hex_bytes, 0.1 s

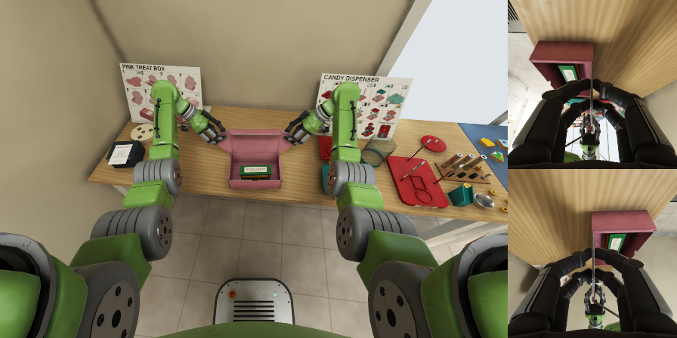R 148 583 563, -60 80 2, -2 1 -100, 0, tips 18 -5 146, 18 8 146, -18 7 147, -18 -6 147. L -138 581 565, 60 80 1, 0 -1 100, 0, tips 19 5 146, 18 -8 146, -18 -7 146, -18 6 146. Base. Head 0 55. Camera 1606, 0 82 57, 100 0 0

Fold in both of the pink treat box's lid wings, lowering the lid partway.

7FE8147FB84A801865FFF8008008008008008008008008008008008007FB7ED7FB7C67EA7B2FFF800800800800800800800800800800800800800800800800800
